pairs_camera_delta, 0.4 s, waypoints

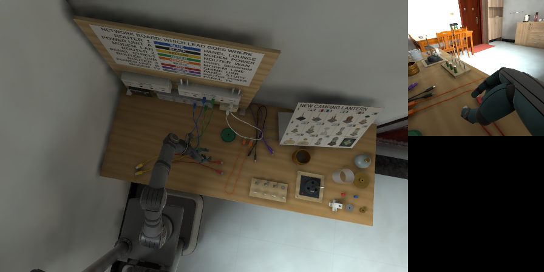R 23 93 1233, 71 -13 69, 35 92 -19, 14, tips 13 21 104, 13 58 105, 5 36 62. Base. Camera 1356, 1 -19 -98

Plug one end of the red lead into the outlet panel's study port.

position x=-1 y=+40 z=+33 rotation rx=+0.2 ry=+3.6 rz=+20.6 grip=+1 thumb thumb_x=+0 thumb_y=+0 thumb_z=+0 index index_x=+0 index_y=+1 index_z=+0 middle middle_x=+0 middle_y=+0 middle_z=+0
